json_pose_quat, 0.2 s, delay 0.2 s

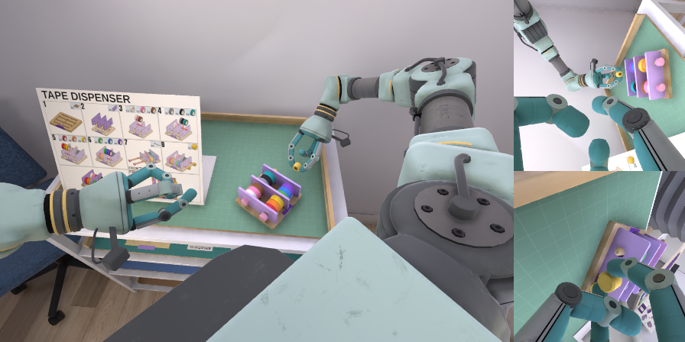R 366 -446 70, -20 69 -69, 0 71 71, 28, tips 0 29 103, 16 8 147, -16 10 148. L 338 -104 276, -22 -91 -34, -44 41 -80, 9, tips 0 0 147, 16 -10 108, -16 -10 108. Base. Head -39 51. Camera 84 -50 626, 48 -40 -78, -63 -78 0
{"right": {"position": [0.366, -0.446, 0.070], "rotation": [0.093, 0.038, -0.919, -0.381], "gripper": 0.028, "thumb": [0.000, 0.029, 0.103], "index": [0.016, 0.008, 0.147], "middle": [-0.016, 0.010, 0.148]}, "left": {"position": [0.338, -0.104, 0.276], "rotation": [0.222, 0.130, -0.809, 0.528], "gripper": 0.009, "thumb": [0.000, 0.000, 0.147], "index": [0.016, -0.010, 0.108], "middle": [-0.016, -0.010, 0.108]}, "base": [0.000, 0.000, 0.000], "head": [-0.683, 0.891]}

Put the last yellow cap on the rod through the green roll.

{"right": {"position": [0.349, -0.437, 0.042], "rotation": [0.051, 0.099, -0.901, -0.420], "gripper": 0.012, "thumb": [0.000, 0.028, 0.103], "index": [0.006, 0.007, 0.143], "middle": [-0.006, 0.008, 0.144]}, "left": {"position": [0.335, -0.153, 0.175], "rotation": [0.106, 0.130, -0.852, 0.497], "index": [0.016, -0.010, 0.109]}, "head": [-0.681, 0.891]}
